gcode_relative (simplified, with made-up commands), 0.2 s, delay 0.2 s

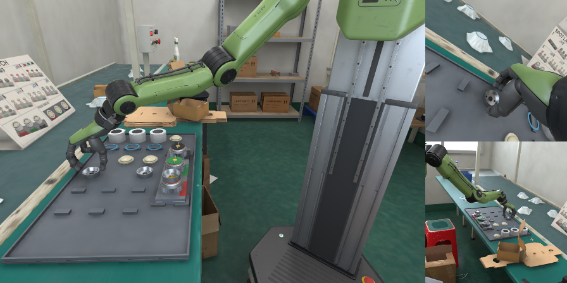R 570 -519 795, 2 -3 -100, 61 -79 4, 49, tips 14 15 124, 24 78 125, 6 79 125, -10 40 66. Base. Camera 813 109 1150, -70 -57 -43, -63 77 1

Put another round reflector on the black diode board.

G91 G1 X0.2 Y0.0 Z-2.8 A0.0 B0.0 C0.0 S37.8
M100 (thumb) -0.2 1.4 0.0
M100 (index) 0.0 -2.4 0.0
M100 (middle) 0.0 -2.4 0.0
